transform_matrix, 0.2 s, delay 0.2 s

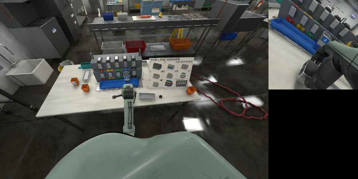R 493 -283 84, 8 -6 -99, 82 -56 10, 50, tips 20 21 149, 30 90 150, 8 90 150, -13 50 69. Base. Head -38 52. Camera 89 -47 747, 48 -38 -79, -62 -79 0
matrix: 0.562 0.823 0.083 0.493 0.827 -0.560 -0.056 -0.283 0.001 0.100 -0.995 0.084; gripper: 0.050; thumb: 0.020 0.021 0.149; index: 0.030 0.090 0.150; middle: 0.008 0.090 0.150; ring: -0.013 0.050 0.069
base: 0.000 0.000 0.000
head: -0.667 0.906

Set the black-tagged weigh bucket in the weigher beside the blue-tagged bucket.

matrix: 0.288 0.949 0.129 0.531 0.958 -0.284 -0.047 -0.240 -0.008 0.137 -0.991 0.142; gripper: 0.035; thumb: 0.021 0.037 0.146; index: 0.030 0.084 0.149; middle: 0.008 0.081 0.148; ring: -0.013 0.051 0.067
